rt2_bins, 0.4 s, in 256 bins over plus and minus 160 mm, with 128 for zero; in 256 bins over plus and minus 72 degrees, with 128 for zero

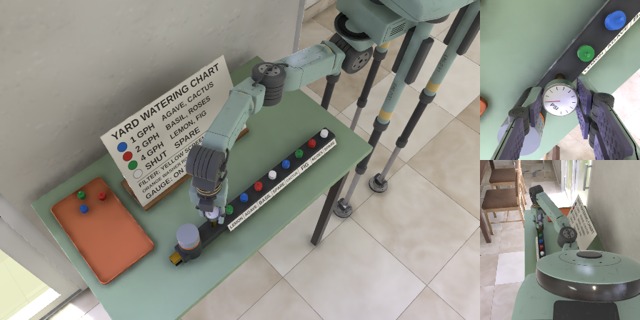R 865 229 124, 0 0 -100, -77 64 0, 38. Base. Camera 1064 680 1160, -28 -45 -85, -85 53 0

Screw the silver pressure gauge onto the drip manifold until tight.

0 127 128 128 128 128 128 148 128 128 128
